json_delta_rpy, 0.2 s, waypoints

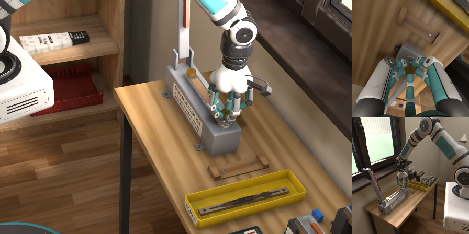R 566 -253 123, 0 0 -100, -77 63 0, 21, tips 0 -18 145, 18 -6 145, 11 15 145, -11 15 145, -18 -5 145. Base. Camera -294 -1063 1051, 50 59 -63, 80 -60 7

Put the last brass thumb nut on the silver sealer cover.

{"arm": {"position": {"x": 0.3, "y": 0.6, "z": -3.0}, "grip": 0.04, "thumb": {"thumb_x": 0.0, "thumb_y": 14.0, "thumb_z": -8.0}, "index": {"index_x": -18.9, "index_y": 6.8, "index_z": -11.1}, "middle": {"middle_x": -11.9, "middle_y": -15.9, "middle_z": -11.1}, "ring": {"ring_x": 13.0, "ring_y": -15.9, "ring_z": -12.0}, "little": {"little_x": 19.9, "little_y": 4.3, "little_z": -12.0}}, "base": {"forward": -0.1, "left": 0.2, "turn_left": 0.0}}
